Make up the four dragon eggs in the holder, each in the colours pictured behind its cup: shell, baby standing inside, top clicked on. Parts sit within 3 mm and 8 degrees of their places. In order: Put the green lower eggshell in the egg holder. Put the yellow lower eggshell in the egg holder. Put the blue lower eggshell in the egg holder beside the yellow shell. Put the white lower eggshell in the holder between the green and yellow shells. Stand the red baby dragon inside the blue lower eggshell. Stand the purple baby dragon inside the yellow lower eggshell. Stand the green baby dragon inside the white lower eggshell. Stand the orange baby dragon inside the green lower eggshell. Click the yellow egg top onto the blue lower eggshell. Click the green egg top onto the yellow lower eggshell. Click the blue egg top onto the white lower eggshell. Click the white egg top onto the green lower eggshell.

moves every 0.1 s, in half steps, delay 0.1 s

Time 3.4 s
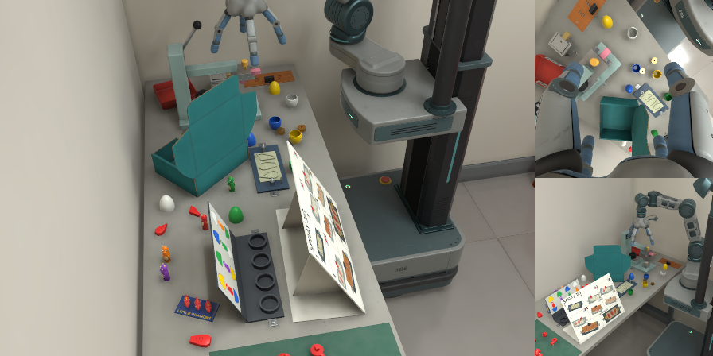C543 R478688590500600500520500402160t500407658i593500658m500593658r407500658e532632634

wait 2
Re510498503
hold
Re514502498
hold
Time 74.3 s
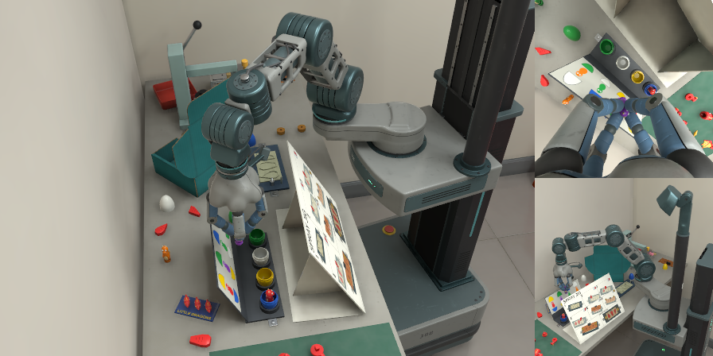C543 R479718445500600500528500404010t500487657i515500657m500515658r485500657e514643508

R543552495500440500500
R531540496500450500500
R516520498500470500500
Re500510500
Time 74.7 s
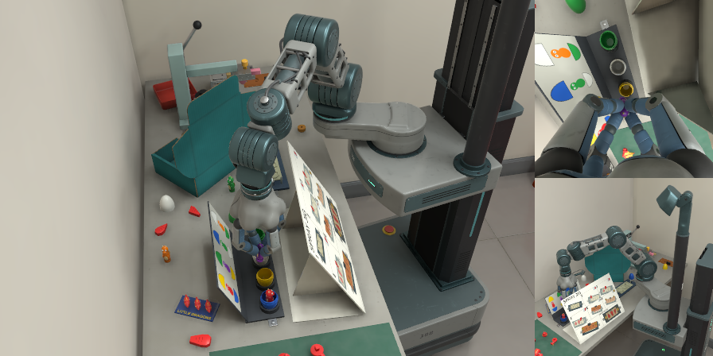C543 R488729444499600500564501423010t500487657i515500657m500515658r485500657e516643508

hold
R498500502
hold
R500512502498500496500
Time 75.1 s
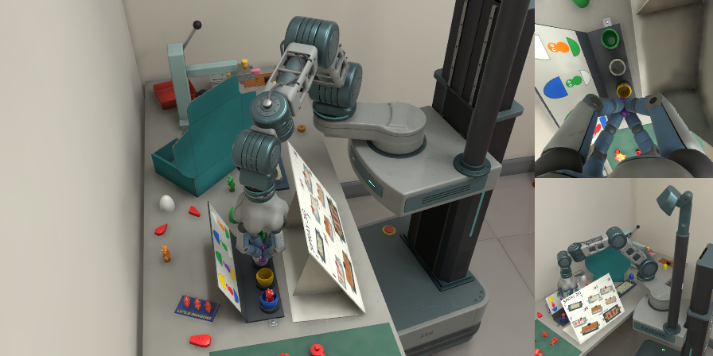C543 R488729444499600500565501424010t500487657i515500657m500515658r485500657e516644508

R500534502499500490500
R496552502499500488500
R498562502499498490500
R498558502
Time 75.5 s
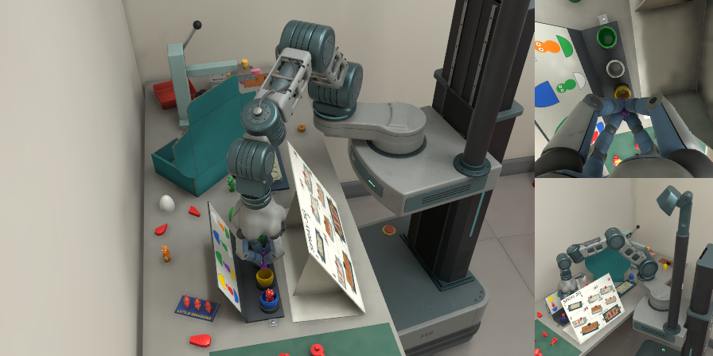C543 R487737444506600500565496424010t500487657i515500657m500515658r485500657e512648506

R500548502t500507497i490501495m500486492r511501494
R500534500
R500522500
R500512500
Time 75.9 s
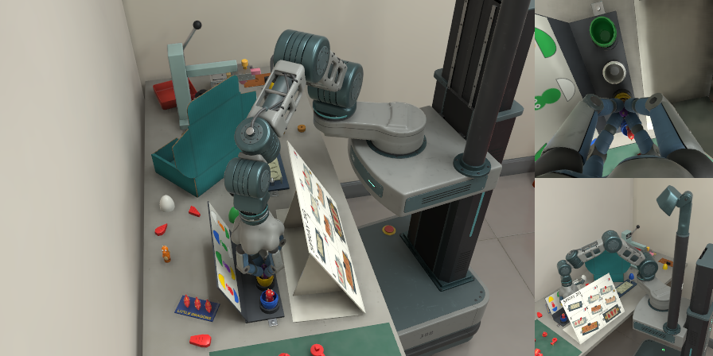C543 R487746445507600500566495425010t500486657i515500657m500515657r485500657e510651504

R500508500
hold
hold
R502504500
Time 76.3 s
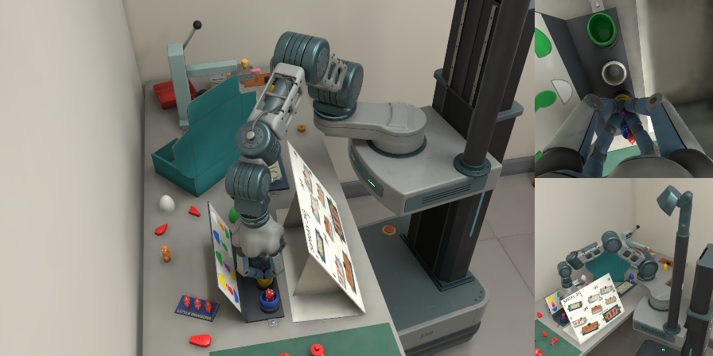C543 R487747445507600499566495425009t500487657i515500657m500515657r485500657e510651504

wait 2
Ri490501495r511501495
Ri490501495r510501495
Ri490501495r510501495
Ri490501495r511501495
R500502500t500503499i495501498m500493497r505501498
R500500500t500501500i499500500m500501500r500500499
